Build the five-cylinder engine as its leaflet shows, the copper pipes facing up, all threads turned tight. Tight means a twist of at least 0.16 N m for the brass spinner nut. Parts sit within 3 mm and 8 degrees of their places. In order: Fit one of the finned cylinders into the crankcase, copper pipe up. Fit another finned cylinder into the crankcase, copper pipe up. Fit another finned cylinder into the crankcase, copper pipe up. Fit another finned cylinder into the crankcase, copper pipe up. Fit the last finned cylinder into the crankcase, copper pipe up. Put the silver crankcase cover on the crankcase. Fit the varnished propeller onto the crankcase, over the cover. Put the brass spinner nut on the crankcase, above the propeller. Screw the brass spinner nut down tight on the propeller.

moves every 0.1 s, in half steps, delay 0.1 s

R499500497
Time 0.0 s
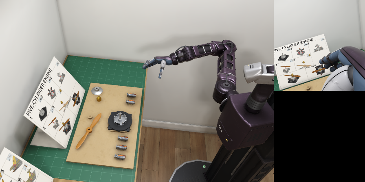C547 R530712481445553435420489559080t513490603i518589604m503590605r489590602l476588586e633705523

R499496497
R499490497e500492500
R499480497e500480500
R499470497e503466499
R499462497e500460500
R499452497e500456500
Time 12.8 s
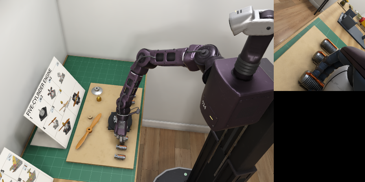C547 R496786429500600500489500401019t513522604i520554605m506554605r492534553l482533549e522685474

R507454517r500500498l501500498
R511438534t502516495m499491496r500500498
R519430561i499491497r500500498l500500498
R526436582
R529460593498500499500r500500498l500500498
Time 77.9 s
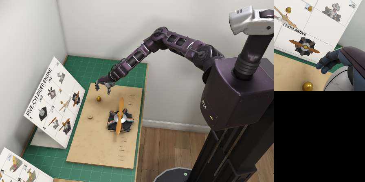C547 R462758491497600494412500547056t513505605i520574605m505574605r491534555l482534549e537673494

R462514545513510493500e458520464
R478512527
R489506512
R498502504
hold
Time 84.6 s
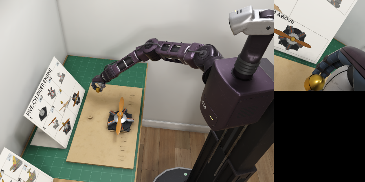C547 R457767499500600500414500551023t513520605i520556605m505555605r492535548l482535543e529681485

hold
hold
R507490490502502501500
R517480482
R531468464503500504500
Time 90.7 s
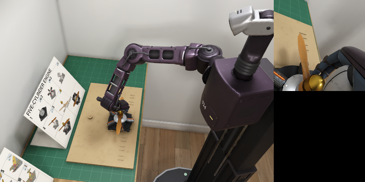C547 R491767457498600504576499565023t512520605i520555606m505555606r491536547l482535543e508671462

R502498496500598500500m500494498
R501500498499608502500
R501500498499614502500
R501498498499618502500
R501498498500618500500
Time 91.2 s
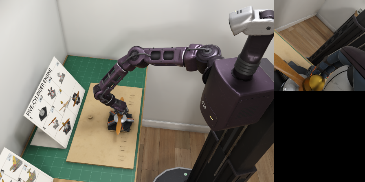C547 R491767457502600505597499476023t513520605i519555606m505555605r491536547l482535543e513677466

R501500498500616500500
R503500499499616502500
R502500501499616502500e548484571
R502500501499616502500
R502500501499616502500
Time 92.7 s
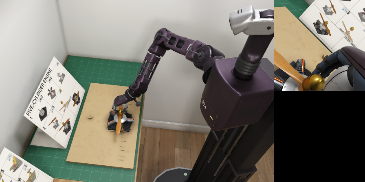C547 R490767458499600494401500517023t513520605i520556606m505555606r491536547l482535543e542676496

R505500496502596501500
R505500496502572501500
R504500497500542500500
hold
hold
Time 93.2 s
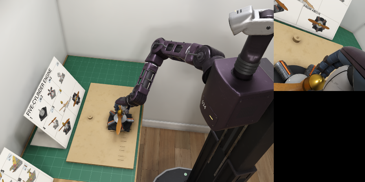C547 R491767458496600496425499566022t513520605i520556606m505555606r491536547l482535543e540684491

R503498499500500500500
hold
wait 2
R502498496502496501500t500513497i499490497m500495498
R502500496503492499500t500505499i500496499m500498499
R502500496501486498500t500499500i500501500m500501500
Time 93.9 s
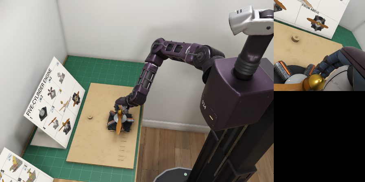C547 R491767458496600497425499566023t514520605i520556606m505555606r491536547l482535543e540684491

R502500496500474500500t500497500i499503500m500503500
R502500496500450500500t500495500i499504500m500505500
R499500497500426500500t499493500i500507500m500509500r500499503l500500502
R499498497502406501500t499497500l500499502
R501498498502392501500i500503500m500504500r500498506l501498505
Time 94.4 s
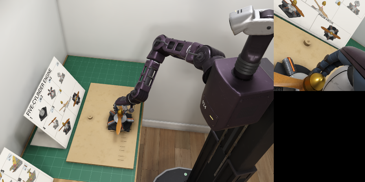C547 R491767458498600496405499531036t514514605i520563606m505563606r491536548l482535544e543678496

R501498498502384501500m500500499r500500504l500499503
R499498497501380498500i500499500
R499498497500380500500m500499500r500500502l500500501
R496496495499382502500l501500501e446474478
R497496496501382503500
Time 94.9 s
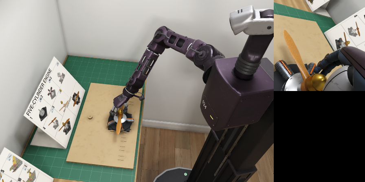C547 R491767457501600496423499437037t513514605i520564606m505564605r491535553l481533547e538670496

R502498501503382499500r500500501l501500501
R503500499503382499500r500500501l500500501
R501498498503384499500l500500501
R502498496502384501500l500500501
R500498496502384501500r500499501
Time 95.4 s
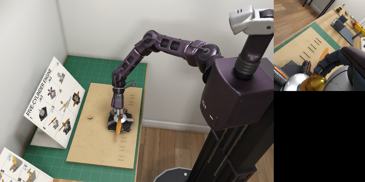C547 R491767457503600500515499401037t513514605i520564606m505564605r491534555l482533549e524673484

R502500496500384500500
R500498496500384500500e448514424
R502498496500382500500
R500498496502382501500
R502500496502382501500
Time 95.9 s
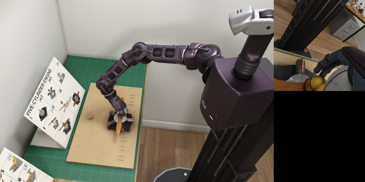C547 R491767458501600501592499461037t513514605i520564606m505564605r491534556l482533549e513676467

R502500496500382500500
R502500496500382500500
R501498498500382500500e478468477
R502498496500384500500
R501498498500386500500e490474497
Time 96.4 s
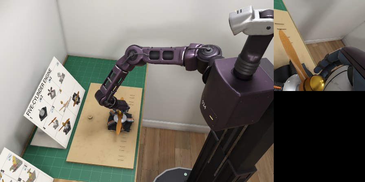C547 R491767458499600501580500560037t513514605i520564606m505564605r491534556l482533549e507669461

R503500499500386500500e500486512
R503500499500386500500e512492529
R501498498500384500500e517498536
R501498498500388500500e527504551
R499498497500404500500e531510551
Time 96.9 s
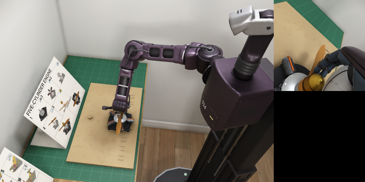C547 R491767458500600500492500600037t513514605i520564606m505564605r491534556l482533549e510667468

R499500497500428500500e529510543
R499498497501460503500
R501500498
R501498498500498500500
hold
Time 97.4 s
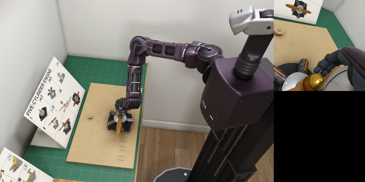C547 R491767457500600500450500587037t513514605i520564606m505564605r491534556l482533549e514668473

hold
hold
hold
R500500500
hold
R500500500
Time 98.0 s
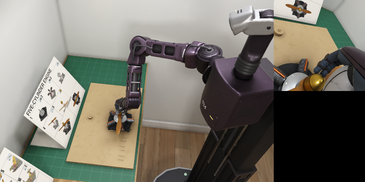C547 R491767458500600500450500587037t513514605i520564606m505564605r491534556l482533549e514668474

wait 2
Rt499505500i500493500m500495500
R501498498500502500500
R501498498500506500500t500505500i500493500m500495500
R501498498500510500500t500505500i500493500m500495500
R503500499500516500500t501500500i500493500m500495500
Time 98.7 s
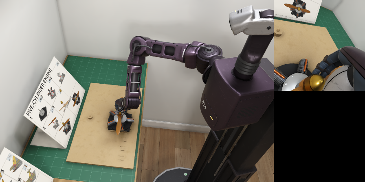C547 R491767458500600500454500589026t512519605i520557606m505558605r491534556l482533549e514668473

R503500499500526500500t500499500i500498499m500495500
R503500499500550500500t501505499i499495498m500499499
R504500497500574500500t501513497i499493497m500497498r500500498l500500499
R502498496500598500500t502518496i499491498m500496498l501500498
R504498497500616500500t502518496i499490498m500494498r500500497e487510470
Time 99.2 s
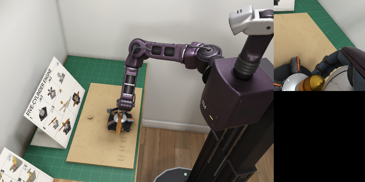C547 R491767458500600500503500600023t511520604i521555606m505556605r491534554l482533549e512671470

R504498500500622500500l501501498e482504465
R503498499500624500500t503516496i498490497r500500498l501500498
R505498498500624500500t504516496r500500498l500500498e495512484
R505498498500624500500t505517496r500500498l500500498
R504498497499624502500
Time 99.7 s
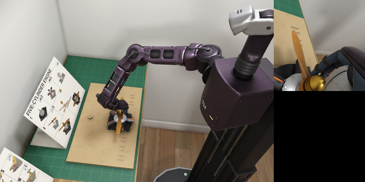C547 R491767458500600500590500544022t511520605i521554606m505555605r492533551l482533546e510674464

R504500497497626501500r500500498l500500498
R504500497497624501500
R504498497497624501500
R504500497499624502500t505517496r500501498l500501499e536498560
R504500497500624500500
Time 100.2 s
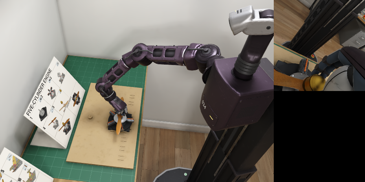C547 R491767457499600500580501440022t512520605i521554606m505555605r492533549l482534544e518677474

R504500497497624501500
R503500499497624501500
R503498499499626502500
R504498497499624502500
R504498497499626502500
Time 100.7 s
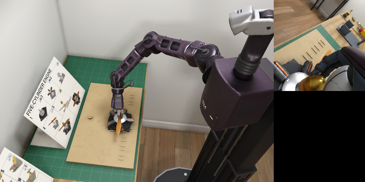C547 R490767457500600501484501401022t512520605i521555606m505555605r492534548l482534543e532672491

R504498497497626501500
R504498497499624502500
R504500497499626502500
R504500497500624500500
R504498497500624500500
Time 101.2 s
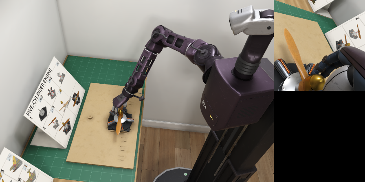C547 R490767458500600500405500469022t513520605i521555606m505555605r492534548l482534543e539671497

R504498497500626500500i497489497r500501499l500501500
R504500497500622500500
R504498497502602501500
R504498497502578501500e473528467
R502498496502544501500
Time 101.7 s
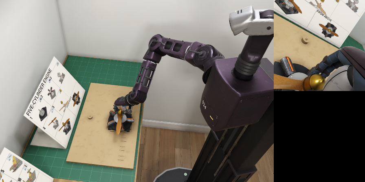C547 R491767458500600500420500560022t514520605i520556606m505555605r492535547l481535543e535680490

R502498496
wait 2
Rt501516495m500495498r500501500
hold
R502498496
hold
R502498496
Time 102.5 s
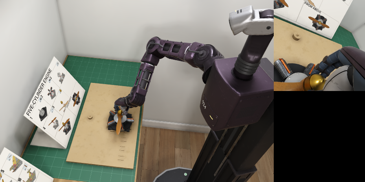C547 R491767458500600500424500565022t513521604i520556606m505555605r492536547l481535543e534681488

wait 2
R502498496t500508498i499494498m500497499
R502498496500496500500t500499500i500499500m500499500
R502498496500490500500t500498500i500502500m500502500
R502498496500478500500t500496500i500504500m500504500
R502498496500454500500t500493500i500510499m500508500r500500501l500500501
R501500498500428500500t500496500i499508499m500507500r500499504l501498503
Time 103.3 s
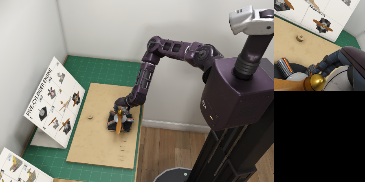C547 R491767457500600500414500551031t513517604i520561606m505560606r492536547l481535543e535679490

R501500498500404500500i499504499r500499503l500499503
R501500498500392500500i500499500m501501500r500498505l501498504
R501498498502384501500t499501500i500498500r500500503l500499503e514460524
R501498498502382501500r500501503l500499503
R501498498501382498500m500499500r500500502
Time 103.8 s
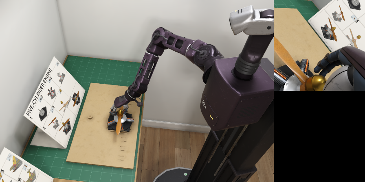C547 R491767457499600500407499462036t513515604i520564606m506564606r492535553l482533548e539671497

R502498501501384498500r500499502
R500498500500384500500l501500501
R501498498500382500500
R501498498501384498500
R501498498501384498500
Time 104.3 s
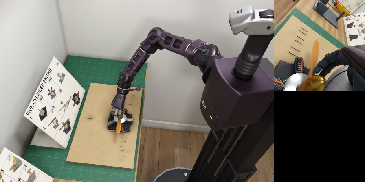C547 R491767457499600500484500401036t512515604i520564605m505564605r492534555l482533550e532671491

R501498498501384498500
R502498496501384498500
R502498496503384499500
R502498496503386499500
R501498498503384499500
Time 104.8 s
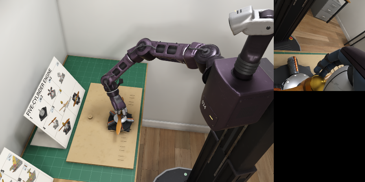C547 R491767457499600500576500435036t512515604i520564605m505564605r492534555l482533550e519677475

R499498497500384500500e459496437
R500498496500382500500
R500498496503382499500
R502498496503382499500
R501498498502384501500e482472483
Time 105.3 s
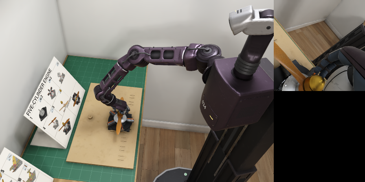C547 R491767457500600500595500531036t512515604i520564605m505564605r492534555l482533550e510674464

R503498499502384501500
R501498498502386501500
R501498498500386500500
R501498498500386500500
R503500499502386501500e511492526
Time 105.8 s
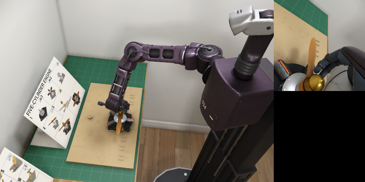C547 R491767458500600500522500597036t512515604i520564605m505564605r492534555l482533550e508667463

R502500496502388501500e524504545
R502498496502404501500e530508550
R501498498500428500500e530508546
R500498500499460502500
R500500500499484502500
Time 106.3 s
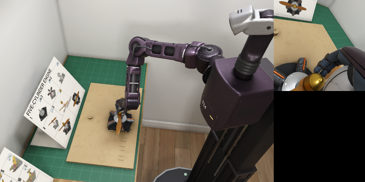C547 R491767457500600500452500588036t512515604i520564605m505564605r492534555l482533550e514668473

R501500498
hold
hold
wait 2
R500498500
hold
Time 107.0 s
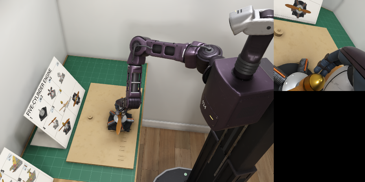C547 R491767457500600500451500587036t512515604i520564605m505564605r492534555l482533550e514668474

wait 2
R503500499500502500500t500505500i500495500m500494500
R503500499500504500500
R501500498502506501500i500495500m500494500
R501498498502508501500t500504500i500494500m500494500
R501498498500516500500t500499500i500494500m500497500
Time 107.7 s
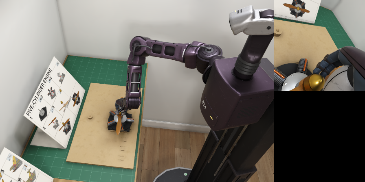C547 R491767458499600500454500589027t512519604i520559606m505558606r492534555l482533550e514669473

R501498498500526500500t501500500i500498500m500498499
R501500498500550500500t501507499i499498499m500497498
R504500497500574500500t502513497i499496498m500495497r500500498l500500498
R503500499500598500500m500495498
R503498499500614500500i499495499r500500497e487512470
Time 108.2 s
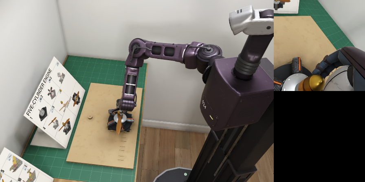C547 R491767458499600500494500600024t512520604i520557605m506556605r492534554l482533549e512672470

R503498499500624500500l501500498e482504465
R503498499500624500500t502513497i499495499m499495499r500500498e488504473
R503498499500624500500t502514496i499494498m499494498r500500498l501500498e497510485
R503498499499624502500t502515496r500500498l500500498
R503498499499626502500i499494498r500500498
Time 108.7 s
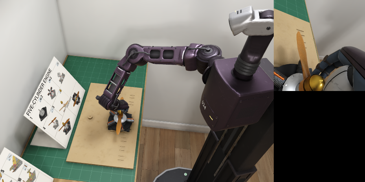C547 R491767457500600501585500553023t512520604i520556605m505556605r492534551l483533546e510674464

R504498500497626501500r500500498l500500498
R504498500497624501500r500501498
R504500500499624502500
R505500498500624500500e537496557
R505500498500624500500
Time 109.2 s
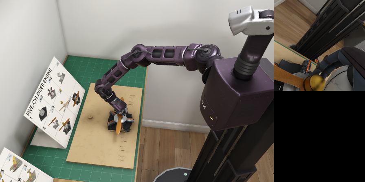C547 R491767457500600501586501449023t511521604i520556605m505556605r492534548l483533544e518678474

R503500499499624502500r499501499l500501499
R503498499499624502500
R504498500499626502500
R504498497499624502500
R504498497499624502500
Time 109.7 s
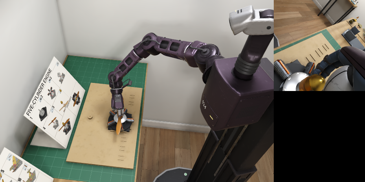C547 R491767457501600501494501400023t511521604i520557605m505556605r491535548l482534543e532672491

R504498497499626502500
R504498497499624502500
R503498499499626502500
R503498499500624500500
R503498499500624500500
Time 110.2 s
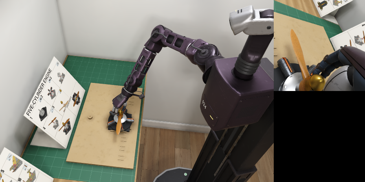C547 R491767457500600500408500460023t512521604i520557605m505556605r491535548l482534543e539670496

R503500499502624501500
R503498499502620501500
R503498499502602501500
R503498499502578501500e474528468
R503498499502544501500t502511498r500501499l500501500
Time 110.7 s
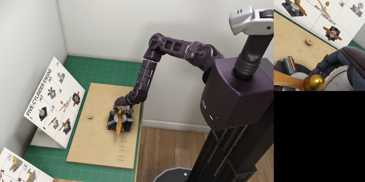C547 R491767458500600499417500555023t512521604i520557605m505556605r491535548l482534543e535680490

Rt501509498i499494499m500495499
hold
hold
Rt500505499i500497499m500498499
R501498498500496500500t499500500i500500499m500500499
